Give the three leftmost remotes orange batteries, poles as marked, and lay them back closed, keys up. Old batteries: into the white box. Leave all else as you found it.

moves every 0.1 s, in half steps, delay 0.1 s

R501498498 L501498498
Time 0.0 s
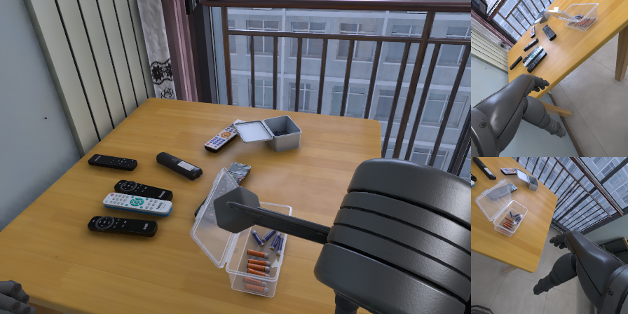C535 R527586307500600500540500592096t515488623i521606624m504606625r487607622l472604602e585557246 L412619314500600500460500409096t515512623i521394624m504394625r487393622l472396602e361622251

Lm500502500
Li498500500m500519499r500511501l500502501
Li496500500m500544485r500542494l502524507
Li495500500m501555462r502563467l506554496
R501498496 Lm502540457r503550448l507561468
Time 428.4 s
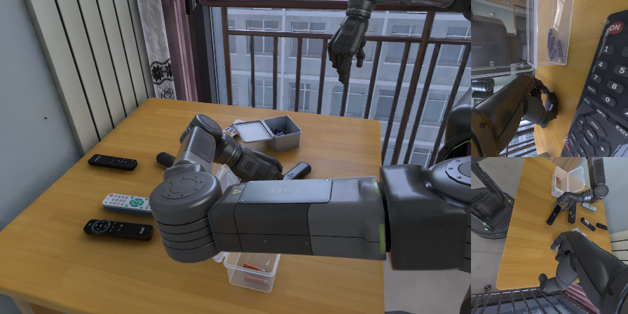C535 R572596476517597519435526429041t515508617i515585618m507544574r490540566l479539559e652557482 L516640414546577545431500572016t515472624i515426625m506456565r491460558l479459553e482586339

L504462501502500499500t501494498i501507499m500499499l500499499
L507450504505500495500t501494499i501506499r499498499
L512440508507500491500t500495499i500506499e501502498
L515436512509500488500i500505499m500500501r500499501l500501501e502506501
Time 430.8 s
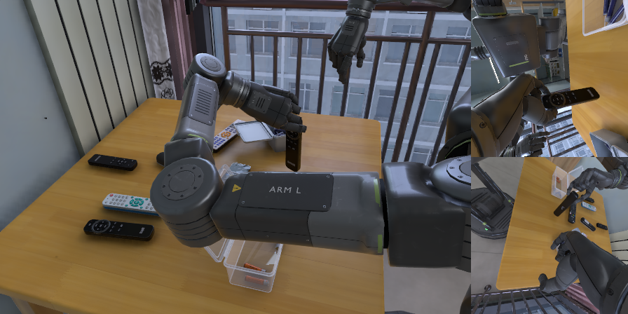C535 R572596476517597519435525429041t515508617i515585618m507544574r490540566l479539559e652557481 L527602424558559556431500572016t514472624i515426625m506455564r490457557l478458552e483583343

B502499495
B506497482
L500498500 B512494464
B517491448
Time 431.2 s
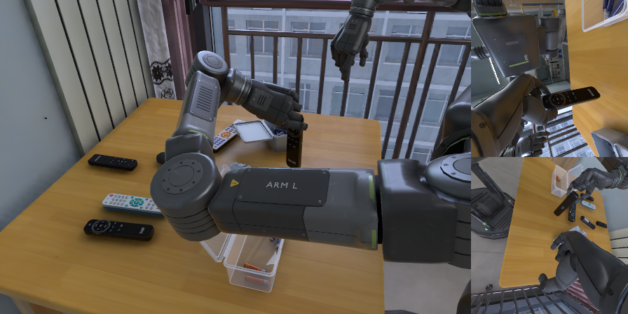C535 R576596479518597519433526431041t515508617i515585618m507544574r490540566l479539559e654557482 L529602428560559554433500575016t514472624i515426625m506455563r490457556l478458551e482583346

B520489439
B520489438
B518490445
B513492459
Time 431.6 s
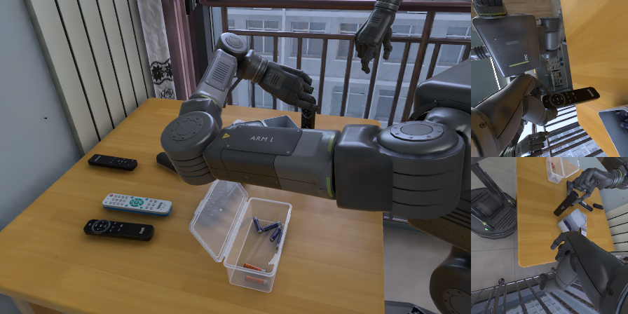C535 R596597492521597515422525443041t515508617i515585618m507544574r490540566l479539559e673557481 L541602451569559542447500585016t514472624i515426625m506455563r490457556l478458551e481584376

B507496478
hold
hold
hold
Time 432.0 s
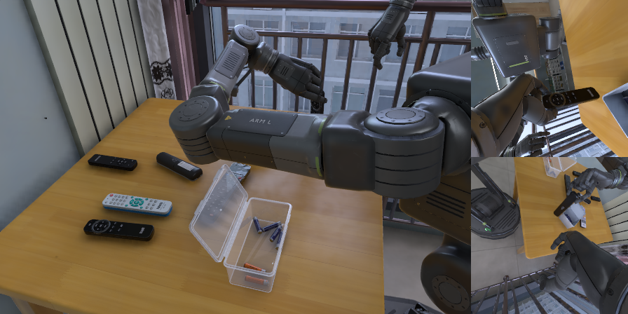C535 R603596495521597514418525448041t515508617i515585618m507544574r490540566l479539559e682557479 L545602456571559539452500588016t514472624i515426625m506455563r490457556l478458551e482583389

hold
hold
hold
hold
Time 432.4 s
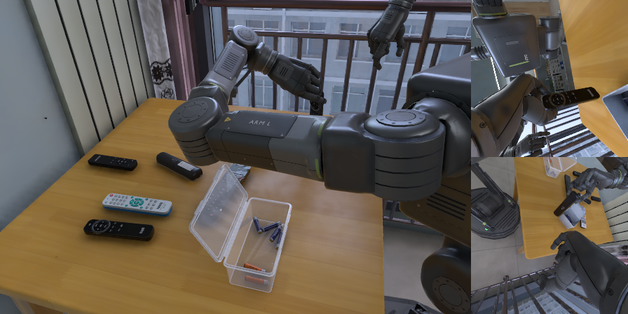C535 R603596495521597514418525448041t515508617i515585618m507544574r490540566l479539559e681557479 L545602457571559539452500588016t514472624i515426625m506455563r490457556l478458551e482583389

hold
L464478480492476512500
L431458464482452526500
L411446455475438530500e451436408
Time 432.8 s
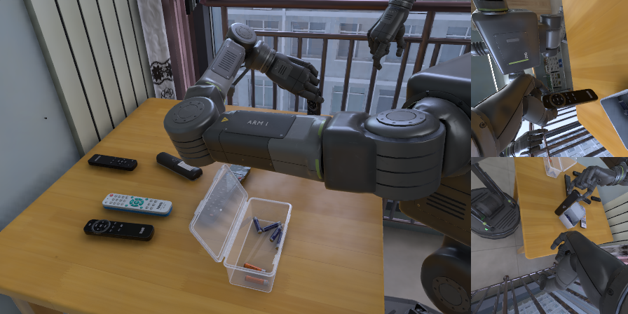C535 R603596496521597514418525448041t515508617i515585618m507544574r490540566l479539559e681557479 L541600455563564543443500582016t514472624i515426625m506455563r490457556l478458551e480582387

L413448455472436527500e463436417
L414450460469438523500e473442424
L413452464466438520500e482448437
L410456465464438517500e489452443
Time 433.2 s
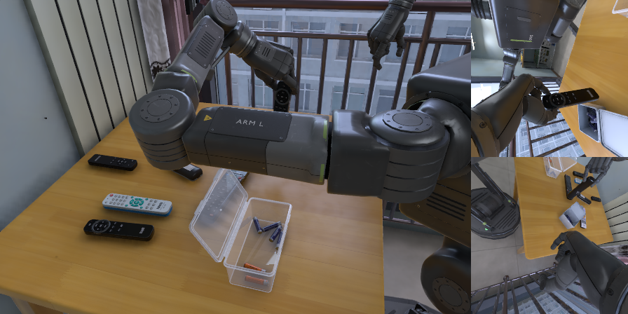C535 R603596495522597514418526448041t515508617i515585618m507544574r490540566l479539559e681557479 L521590447528583548413500550016t514472624i515426625m506455563r490457556l478458551e472570369

L413464464463440515500e494460455
L413472464460438510500e497468460
L412482465460438503500e498474468
L407492468461438500500
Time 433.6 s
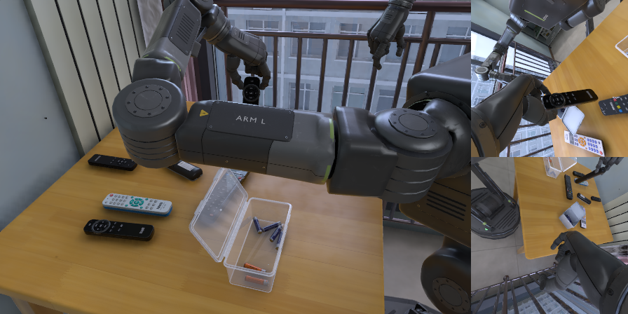C535 R603596495522597514418526448041t515508617i515585618m507544574r490540566l479539559e681557479 L502585439503595530400500508016t514472624i515426625m506455563r490457556l478458551e470562359

L407500468461438498500
L408508466460438493500
L406516466461438489500t503484496m500500499
L404526465465440484500e498504483
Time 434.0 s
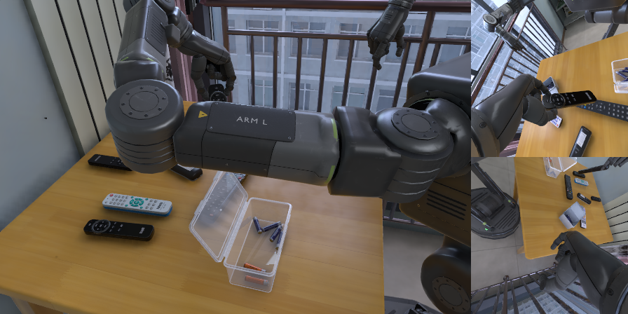C535 R603596495522597514419526448041t515508617i515585618m507544574r490540566l479539559e681557479 L480586431501600500409500460016t514472624i515426625m506455563r490457556l478458551e470560352

L401534467466438480500e500506485
L402536465469440477500
L404540465472440474500
L402542463475440470500
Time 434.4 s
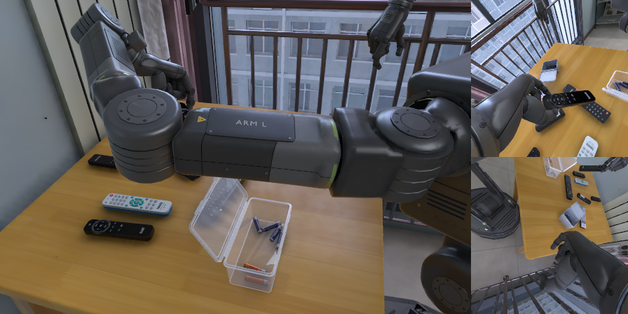C535 R602596495522597514419526448041t515508617i515585618m507544574r490540566l479539559e681557479 L463593424518597483430501428016t515472624i515426625m506455563r490457556l478458551e469561351

L408542464479442471500
L433552473485458479500
L459558485494476490500
L466552501504490509500
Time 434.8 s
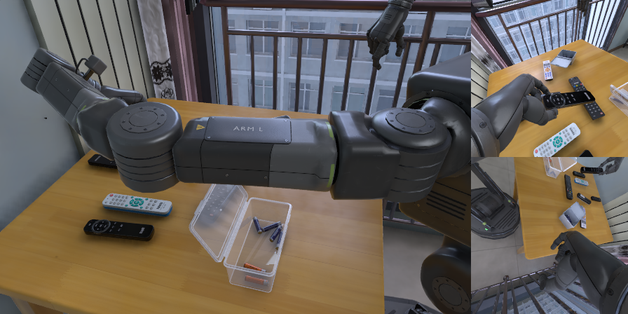C535 R602596495522597514419526448041t515508617i515585618m507544574r490540566l479539559e681557479 L447603418542589481460500408016t515472624i515426625m506455563r490457556l478458551e469566352

L459540514512496526500e499502504
L452538522515500537500t501483495
L448544523516500540500
L451554520513500535500
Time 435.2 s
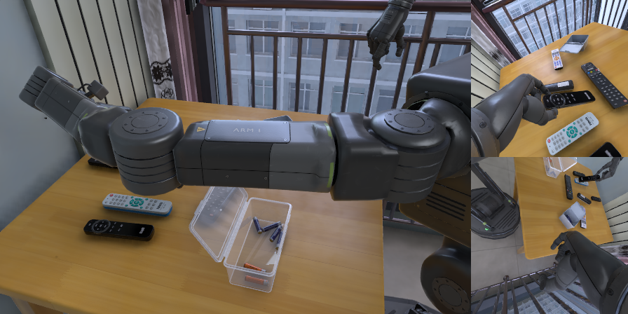C535 R602596495522597514419526448041t515508617i515585618m507544574r490540566l479539559e681557479 L438613421526596489462500407016t515472624i515426625m506455563r490457556l478458551e469568353

L456562517512500526500
L465566513509500521500
L476566512506500516500
L486558506505500514500
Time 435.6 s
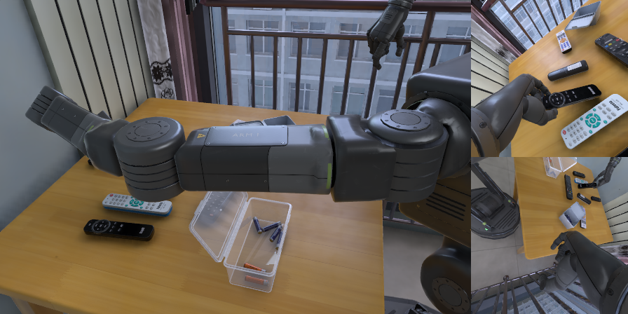C535 R602596495522597514419526448041t515508617i515585618m507544574r490540566l479539559e681557479 L428626425509600496463500407016t515472624i515426625m506455563r490457556l478458551e469573355

L493550502505500512500
L496540499506500510500
L498532499504500507500
L502518501e501502498
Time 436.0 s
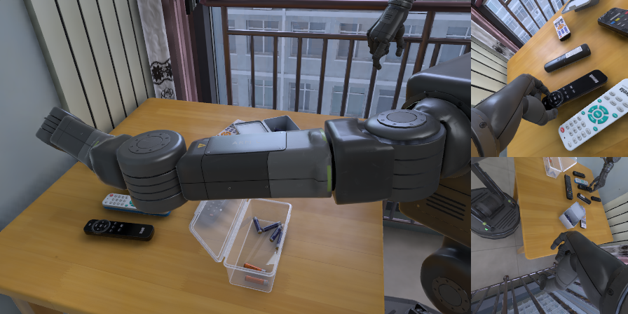C535 R602596495522597514419526448041t515508617i515585618m507544574r490540566l479539559e681557479 L426637425502600499462500407016t515472624i515426625m506455563r490457556l478458551e469578354

hold
hold
hold
hold
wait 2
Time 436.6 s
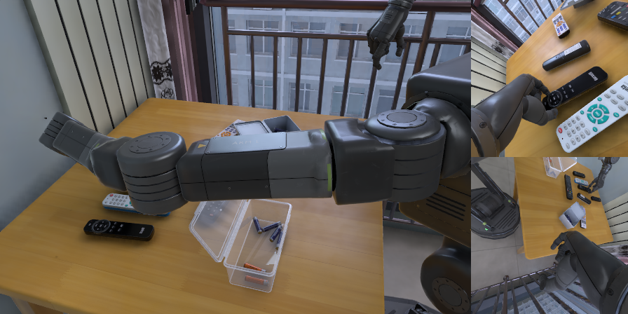C535 R602596495522597514419526448041t515508617i515585618m507544574r490540566l479539559e681557479 L426639426501600500462500407016t515472624i515426625m506455563r490457556l478458551e469578354

L504496501
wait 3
Lt501491498i501508499
Lt500501500i500501500
Li500499500
Lt500501500i500499500
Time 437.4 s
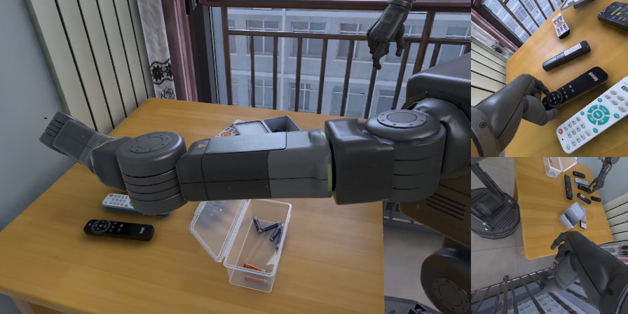C535 R602596495522597514419526448041t515508617i515585618m507544574r490540566l479539559e681557479 L426639426501600500462500407018t515474624i515425625m506455563r490457556l478458551e469578354

Lt500501500i500498500
Lt500502500i500497500
Lt500510500i500495500m500501504r500501502l501502502
Lt500509500m500502507r500502506l500501503
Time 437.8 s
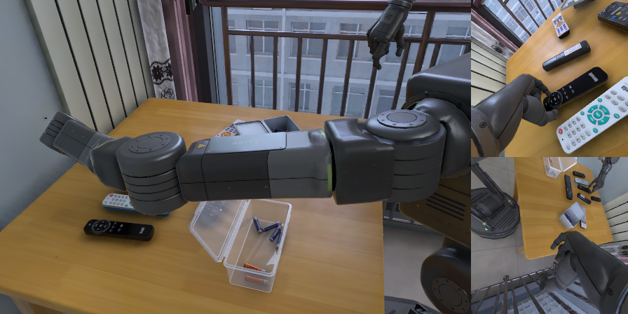C535 R602596495522597514419526448041t515508617i515585618m507544574r490540566l479539559e681557479 L426639426500600500462500407021t515475624i515423625m506455563r490457556l478458551e469578354

Li500499500m500502507r500501505l501502505
Li500502500m500500506r500501503l500501503
Li500503500m500500505r500500502
Lr500500502l500500502
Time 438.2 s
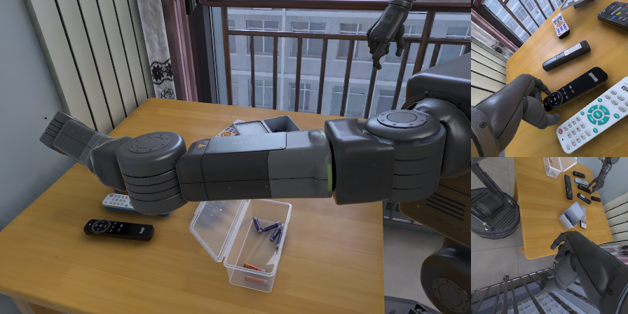C535 R602596495522597514419526448041t515508617i515585618m507544574r490540566l479539559e681557479 L426639426500600500462500407030t515484624i515421625m506457571r490459562l478460556e469578354

Lr500500502
Lr500500502
Lr500500502l501500502
L501492498
L500468492r500501501
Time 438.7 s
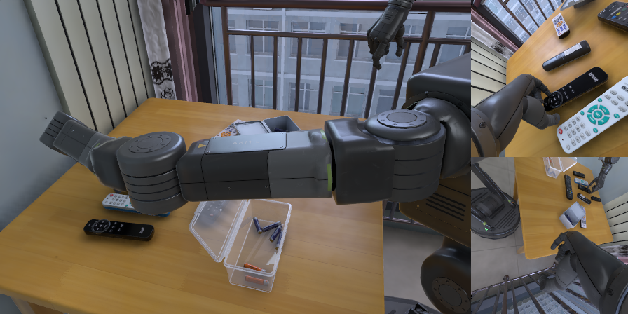C535 R602596495522597514419526448041t515508617i515585618m507544574r490540566l479539559e681557479 L426639426500600500462500407029t515484624i515422625m506457574r490459565l478460559e469578354

L498444483499496502500t500503500i500497500r500501501
R502498499 L495448459499492502500t500506500i500494500
L490466437500488500500
L485480425501486498500l500501500
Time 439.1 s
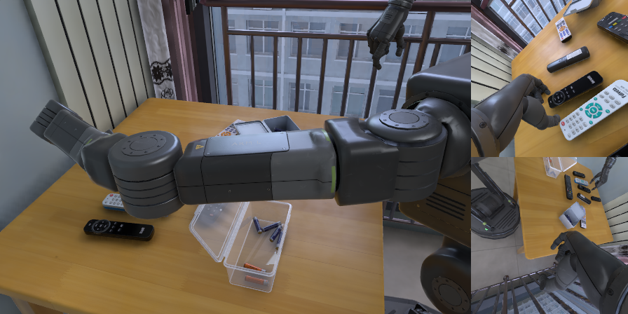C535 R603596495522597514419526448041t515508617i515585618m507544574r490540566l479539559e681557479 L425630418500600500467499406036t514488624i515417625m506457574r490460566l479460559e469574344

L486484430500486500500
L492490454
hold
hold
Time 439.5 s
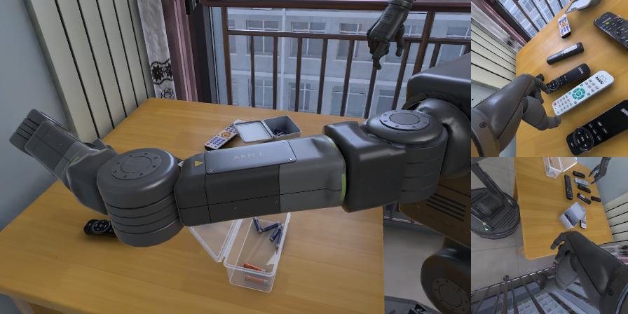C535 R602596495522597514419526448041t515508617i515585618m507544574r490540566l479539559e681557479 L422628409500600500473500404038t514489624i515417625m506457574r490460566l479461559e470573336

hold
hold
hold
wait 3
L507510496500496500500
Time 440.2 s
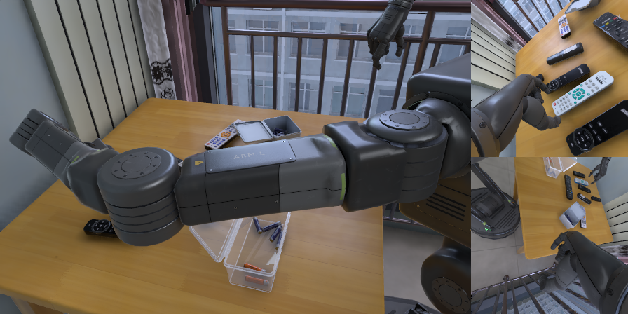C535 R602596495522597514419526448041t515508617i515585618m507544574r490540566l479539559e681557479 L422628409500600499473499404038t514489624i515417625m506457574r490460566l479461559e470573336

L513526491500494500500
L511534491
L505532495
L502530501
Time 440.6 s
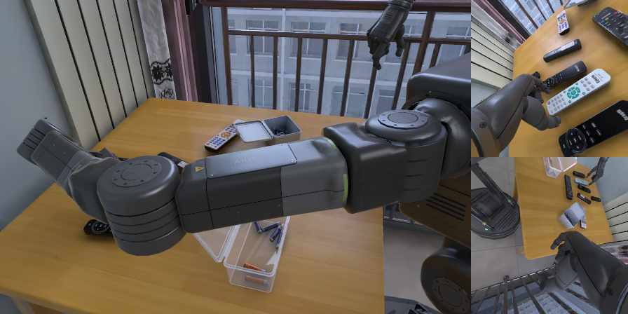C535 R602596495522597514419526448041t515508617i515585618m507544574r490540566l479539559e681557479 L424633408500600499475499403038t514489624i515417625m506457574r490460566l479461559e470574333

L502528501
L502516501e501500504
hold
hold
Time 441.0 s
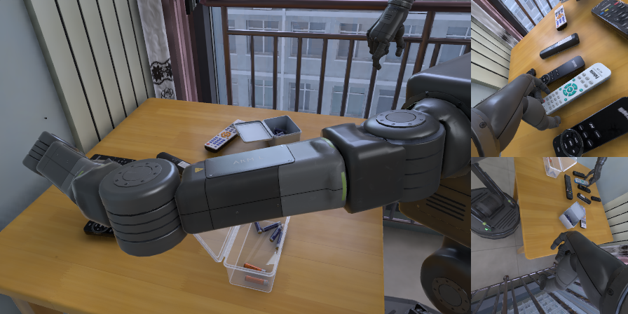C535 R602596495522597514419526448041t515508617i515585618m507544574r490540566l479539559e681557479 L424639408500600499475499403038t514489624i515417625m506457574r490460566l479461559e470576334

hold
Lt501494500i500505500
hold
Li500505500
Lt500496500i500505500
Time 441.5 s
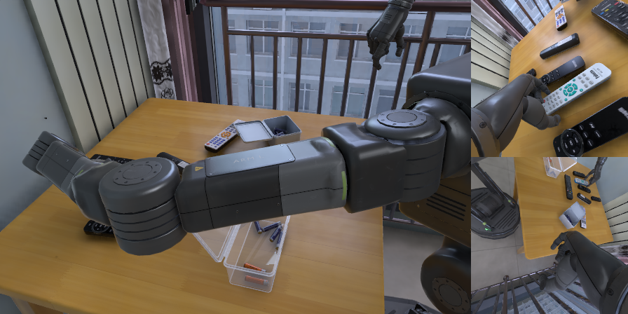C535 R602596495522597514419526448041t515508617i515585618m507544574r490540566l479539559e681557479 L424638408500600499475499403032t515485624i515420625m506457574r490460566l479461559e470576334

Li500505500
Lt500497500i500505500
Lt500496500i500505500
Lt500496500i500505500
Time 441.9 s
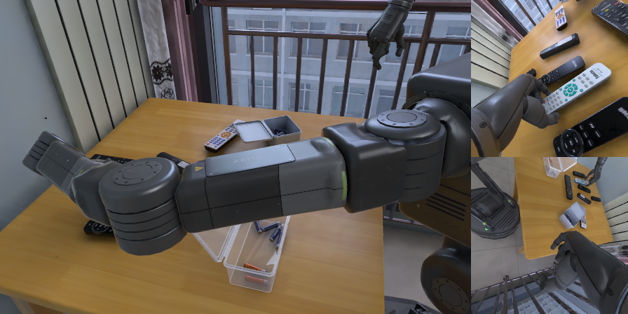C535 R602596495522597514419526448041t515508617i515585618m507544574r490540566l479539559e681557479 L424638408500600499475499403025t515481624i515426625m506457574r490460566l479461559e470576334

Lt500496500i500501500
Li501504499r500500499
Lm500500498r500500498l500499498
Lt500496499i500506499m500500497r500500497l501499498
Lm500500497l501499498
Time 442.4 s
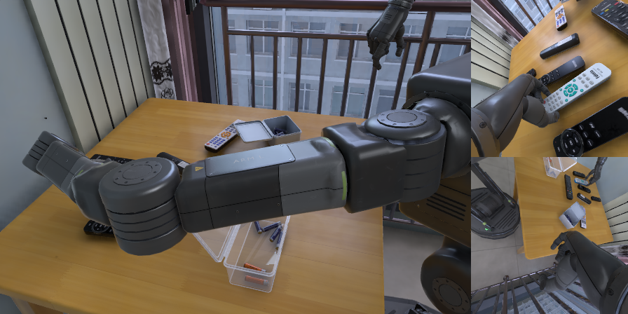C535 R602596495522597514419526448041t515508617i515585618m507544574r490540566l479539559e681557479 L424638408500600499475499403022t515480625i515428625m506457573r490460565l478461559e470576334

Lm500500497r500499498l500500498
Li500504500r500499498
L502494499
L502482499501500498500
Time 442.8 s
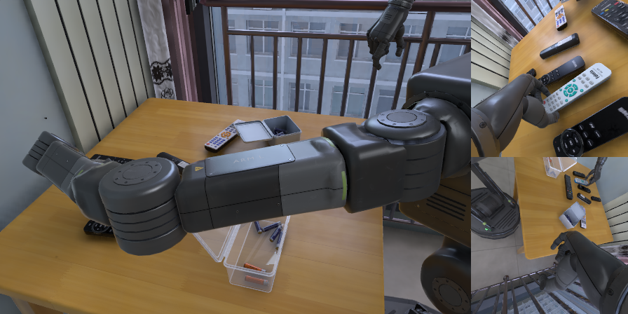C535 R602596495522597514419526448041t515508617i515585618m507544574r490540566l479539559e681557479 L424638408500600499475499403022t515480624i515428626m506457569r490459562l478460556e470576334

L504466499500500494500
L509448498498500491500
L513436497497500489500
L521430493495500486500
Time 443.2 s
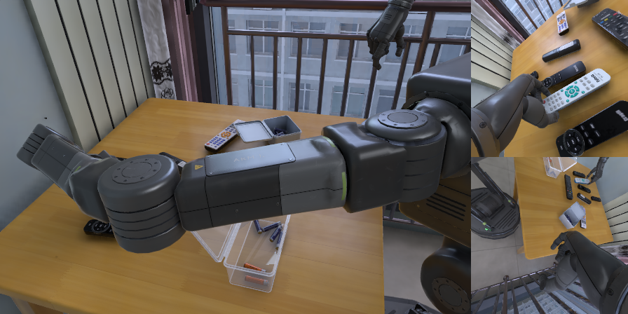C535 R602596495522597514419526448041t515508617i515585618m507544574r490540566l479539559e681557479 L425631408505600499475500403022t515480624i515428626m506457569r490459562l478461556e470573334

L529426491496500484500
L540426490497500482500
L547430488495500480500
L556438486494500478500
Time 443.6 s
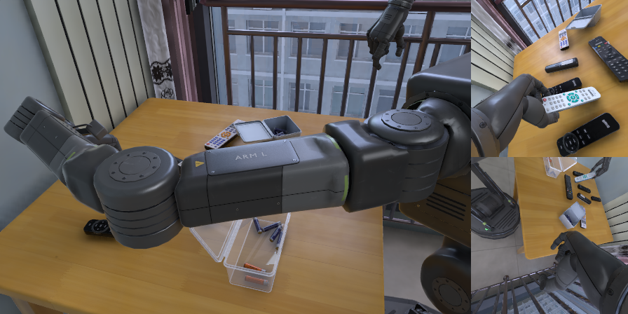C535 R602596495522597514419526448041t515508617i515585618m507544574r490540566l479539559e681557479 L430619406514599497475500403022t515480624i515428626m506457569r490459562l478461556e470571332

L562446486494500476500e503484480
L567456483493500473500
L569464482493500473500
L565468483492500475500
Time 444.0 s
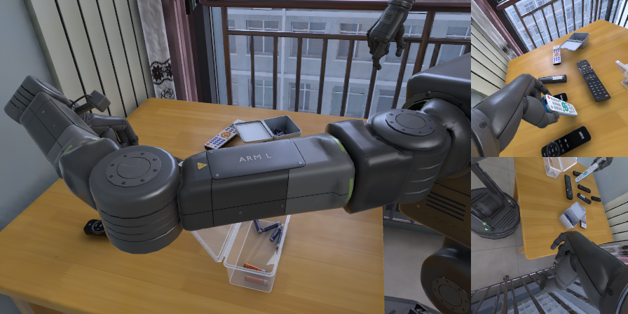C535 R602596495522597514419526448041t515508617i515585618m507544574r490540566l479539559e681557479 L443608403530595492476500403022t515480624i514428626m506457569r490459562l478461556e471568328

L556464486494500478500
L540444490496500484500
L531430494498500491500
L544438489497500487500
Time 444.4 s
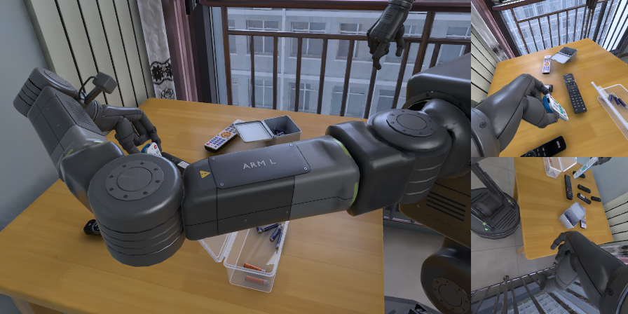C535 R602596495522597514419526448041t515508617i515585618m507544574r490540566l479539559e681557479 L454600400544589488476500403022t515480624i514428626m506457569r490459562l478461556e472568324

L562458484497500482500
L549480487495500486500
hold
hold
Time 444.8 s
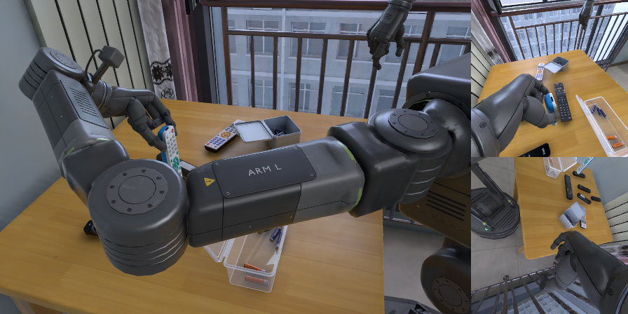C535 R602596495522597514419526448041t515508617i515585618m507544574r490540566l479539559e681557479 L464591398552584487476500403022t515480624i514428626m506457569r490459562l478461556e474567320

L500498500
hold
L487480501t500492499i501509498
L458454509t501486497i503515496m500499498r500499498l501499499
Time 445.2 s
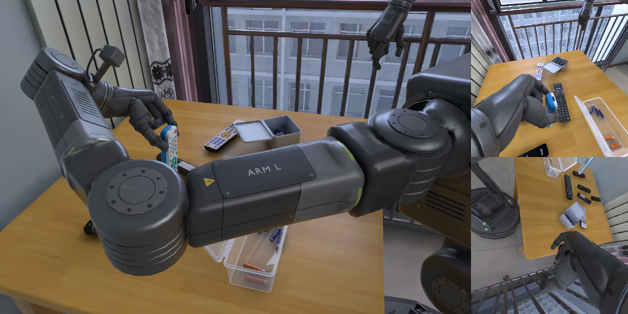C535 R602596495522597514419526448041t515508617i515585618m507544574r490540566l479539559e681557479 L464591398553584486476499403022t515480624i514428626m506457569r490459562l478461556e473567321

L440434515t501482496i503518495m500500497r500500497l501499498
L439430517m500500497r500500497l501499498e487464571
L464434509m500500497r500499497l500499498
L502440499t502482496l500500498
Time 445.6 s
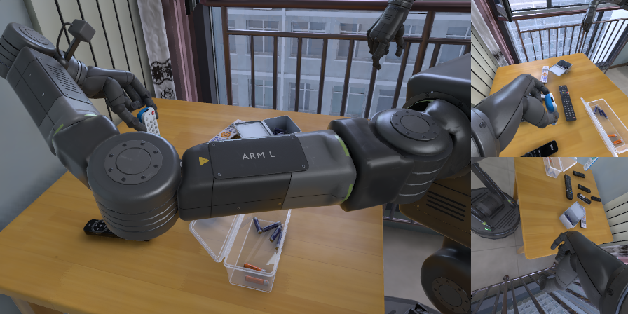C535 R602596495522597514419526448041t515508617i515585618m507544574r490540566l479539559e681557479 L454580400553584487476500403021t514479624i516430625m506456566r490459559l479460554e471563331

L542450489m500499498r499499498l500499498
L574456481
L571468482
L542482491
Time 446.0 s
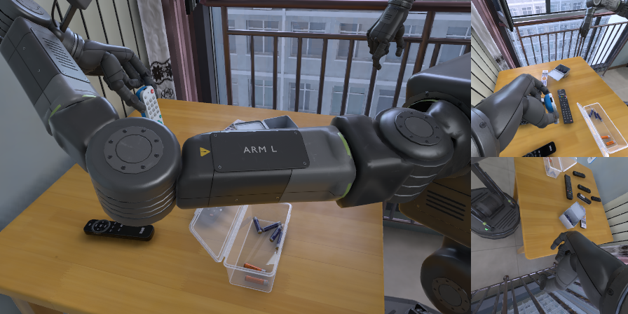C535 R602596495522597514419526448041t515508617i515585618m507544574r490540566l479539559e681557479 L462569398552584486476499403022t514479624i516430625m506455564r490458557l478458552e472561326

hold
L500500500501500498500
hold
B500500501
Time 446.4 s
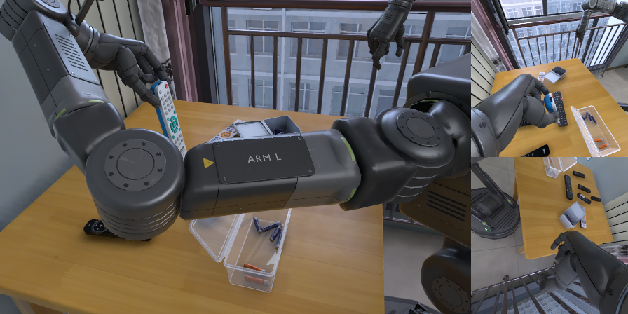C535 R602596495522597514419526448041t515508617i515585618m507544574r490540566l479539559e681557479 L464568398553584486476499403022t514479624i516430625m506455564r490458557l478458551e472561326

B497502510
Lt503482496m500500499r500499499l500500499 B491504527
B485507546
B482509558
